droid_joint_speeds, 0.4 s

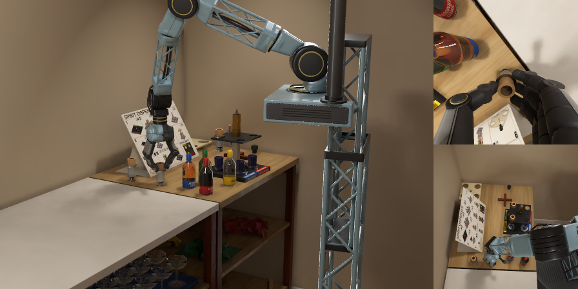R joints -16 59 -26 108 -123 -27 94, 670 -48 92, 1 1 -100, 82 57 1, 30, tips 0 -27 175, 30 21 177, 0 26 178, -30 22 177. Torso joints 708. Base. Camera -310 2367 827, 28 -93 -24, -96 -29 1

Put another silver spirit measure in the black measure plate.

[-0.06, -0.16, -0.11, 0.10, -0.08, -0.09, 0.14, 0.91, 0.000, 0.006, -0.001, 0.000, -0.003, -0.002, 0.000, -0.007, -0.001, 0.000, -0.003, 0.000, 0.001, 0.000, 0.000, 0.000]
